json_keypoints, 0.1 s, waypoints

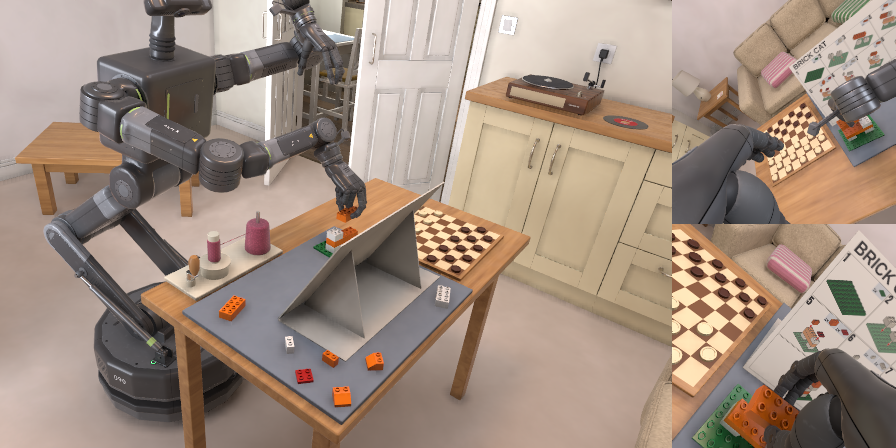R 582 79 128, 0 0 -100, 98 -18 0, 27, tips 15 25 124, 23 67 125, 6 66 126, -10 42 56, -22 42 51. L 379 246 427, 0 0 -100, -99 17 0, 96, tips 15 12 123, 21 -106 124, 4 -106 125, -13 -107 122, -28 -104 102. Base. Camera 1028 -1103 785, -33 81 -49, 91 42 8
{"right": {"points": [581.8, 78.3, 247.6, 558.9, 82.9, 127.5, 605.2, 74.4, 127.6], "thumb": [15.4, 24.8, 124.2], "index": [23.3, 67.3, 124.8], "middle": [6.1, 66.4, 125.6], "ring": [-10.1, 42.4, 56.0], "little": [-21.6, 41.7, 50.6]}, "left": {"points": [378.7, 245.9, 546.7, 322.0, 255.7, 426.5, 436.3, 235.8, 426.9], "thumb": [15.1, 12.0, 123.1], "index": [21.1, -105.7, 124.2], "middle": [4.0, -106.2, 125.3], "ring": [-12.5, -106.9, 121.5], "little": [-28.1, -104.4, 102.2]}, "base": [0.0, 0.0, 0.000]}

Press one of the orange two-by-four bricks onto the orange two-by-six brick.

{"right": {"points": [583.3, 81.2, 235.2, 567.7, 85.5, 115.2, 598.7, 76.7, 115.2], "thumb": [16.2, 36.3, 121.4], "index": [22.8, 62.6, 123.6], "middle": [5.7, 58.7, 123.6], "ring": [-9.7, 41.1, 56.9], "little": [-20.7, 40.8, 51.6]}, "left": {"points": [379.2, 245.3, 547.2, 322.1, 254.7, 427.1, 436.5, 235.6, 427.2]}, "base": [0.1, 0.4, 0.000]}
